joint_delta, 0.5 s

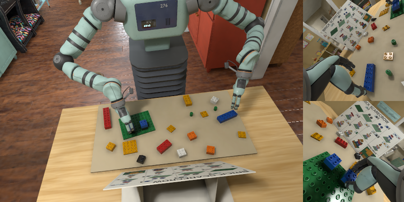R joints 29 55 -53 115 40 -64 73, 429 -183 833, 1 7 -100, 97 25 3, 26, tips 12 21 104, 17 60 105, 3 60 104. L joints 3 60 -13 121 68 -68 32, 397 308 891, 0 0 -100, -92 39 0, 60, tips 12 -3 105, 17 -75 106, 3 -75 105. Torso joints 301. Base. Camera 965 -72 1594, -67 0 -75, 9 99 -8

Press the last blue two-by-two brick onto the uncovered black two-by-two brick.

R524537511525559493480509t500494500i499506500m500505500 L503402477512332387738508t500504500i500495500m500496500 B500500500
